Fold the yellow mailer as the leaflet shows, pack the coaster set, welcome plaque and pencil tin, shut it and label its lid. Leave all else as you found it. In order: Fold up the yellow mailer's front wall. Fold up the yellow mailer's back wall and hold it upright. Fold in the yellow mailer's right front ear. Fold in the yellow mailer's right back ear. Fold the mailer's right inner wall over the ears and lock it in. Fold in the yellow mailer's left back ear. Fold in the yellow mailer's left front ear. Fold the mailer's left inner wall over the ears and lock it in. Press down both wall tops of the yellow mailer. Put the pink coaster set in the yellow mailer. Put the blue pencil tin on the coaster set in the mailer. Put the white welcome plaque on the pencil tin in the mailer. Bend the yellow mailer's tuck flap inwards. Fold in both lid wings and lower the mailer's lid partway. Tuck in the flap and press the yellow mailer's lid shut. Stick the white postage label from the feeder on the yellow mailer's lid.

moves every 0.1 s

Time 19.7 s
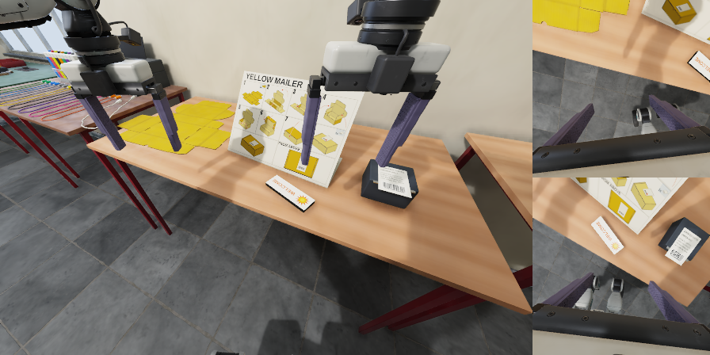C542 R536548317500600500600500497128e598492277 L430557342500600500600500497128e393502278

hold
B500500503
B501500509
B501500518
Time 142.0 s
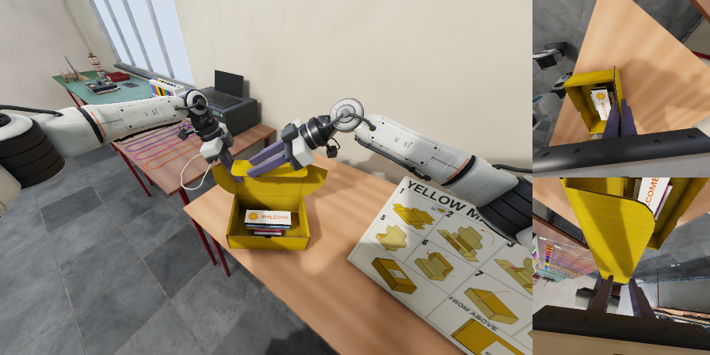C542 R489579347421560510495510401036e597550291 L478601362536593498500502600003e415531300

R501526495502501499500
R501523498501501499500
R501516501
R501508500500500499500
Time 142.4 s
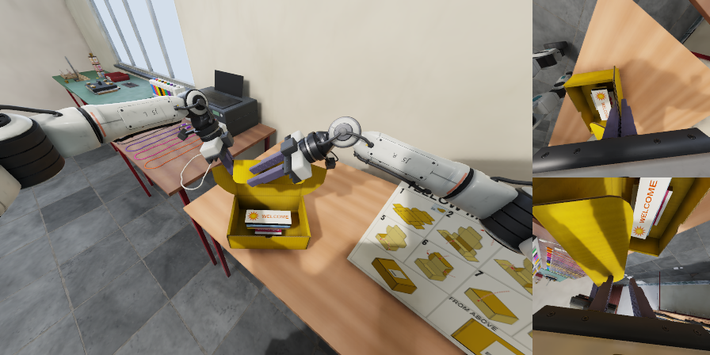C542 R489584347421560513494513401036e599554289 L478601362536593498500502600003e415531300

R504502492
R508497483
R516490477
R525487475
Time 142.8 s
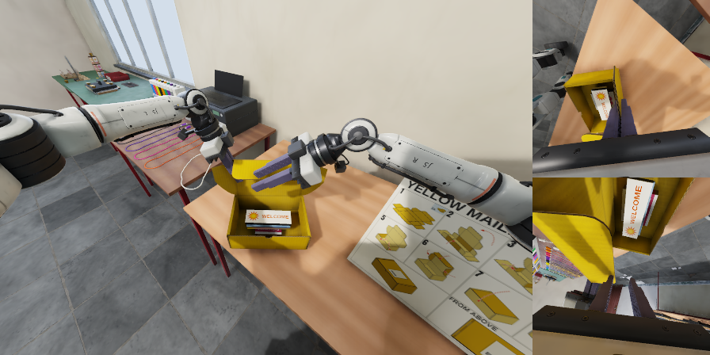C542 R495581338421560513494514401036e605552286 L478601362536593498500503600003e415531300

R537490485
R545496495
R547497500
R547497500
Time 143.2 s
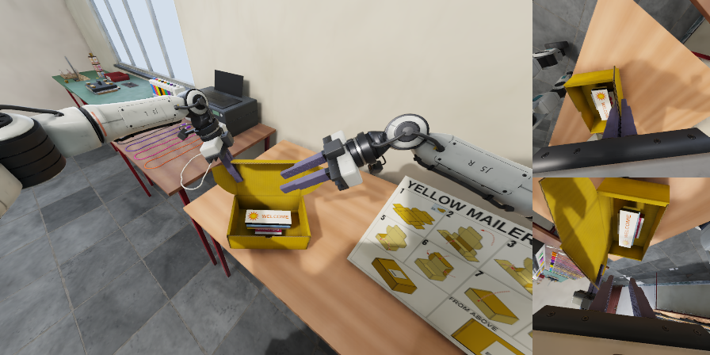C542 R514579335421561513494513401036e618551275 L478601362536593497500503600003e415531300

R548498500
R548498501 L500500500500500500528
R547499502499500498500
R545500504498500495500e510489488
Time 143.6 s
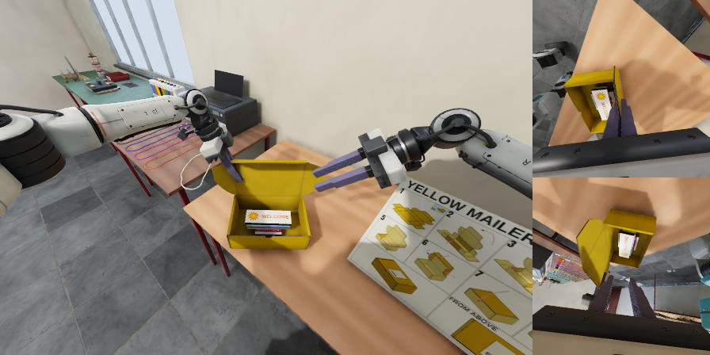C542 R533578336422561513494513401036e626550265 L478601362536593498500503600003e415531300

R538502509497499489500
R530504513497499485500 L499500500
R522506514496499483500 L493499500500500501500
R518507514496500482500 L486497500500500502500
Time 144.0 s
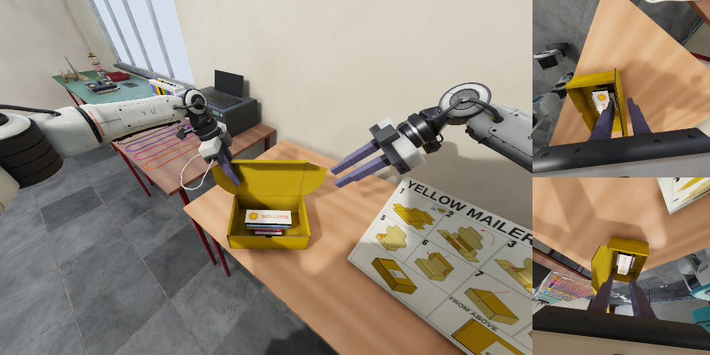C542 R548580341438578508498508400036e624544269 L476601362535594498500503600031e414531300

R517506515496500482500 L481496500501500503500
R517506515496500483500 L477495500501500504500
R517507515497500483500 L476495500501500504500
R517509518497500483500 L477495499501500504500
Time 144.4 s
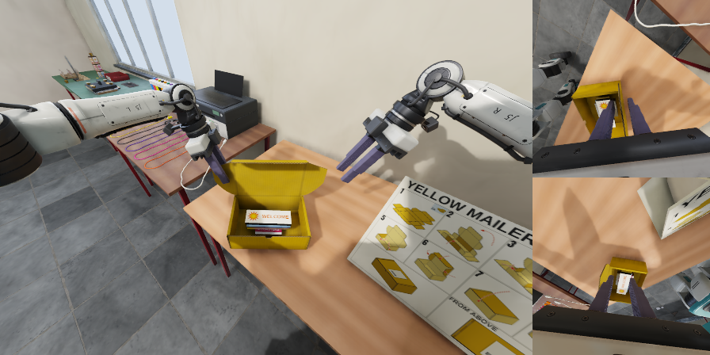C542 R555582347458591503499503400036e616539279 L468599362530595499500501600031e410529298

R513514524497499485500 L480496499501500504500
R509520530498499488500 L484497500501500503500
R505520527499500493500 L491499500
R501517520
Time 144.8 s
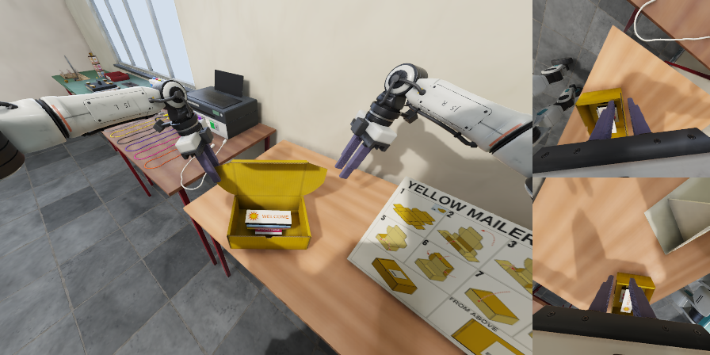C542 R559590359474597499501499400036e603536290 L461598361526597500500500600031e406527296

R500510511
hold
hold
hold
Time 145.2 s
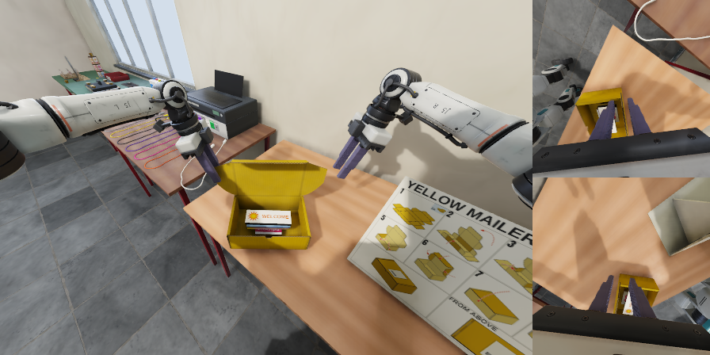C542 R559592362474597500500500400036e600537291 L461598361526597500500500600031e406527296

hold
hold
R499500501
hold
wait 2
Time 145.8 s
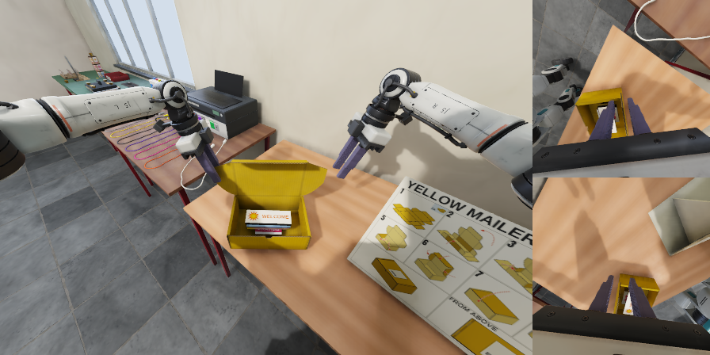C542 R559592362474597500500500400036e600537291 L461598361526597500500500600031e406527296

R493502500 L500500502
R485506500500501500500 L500500503500501500500
R478510500 L500500502
R475512500
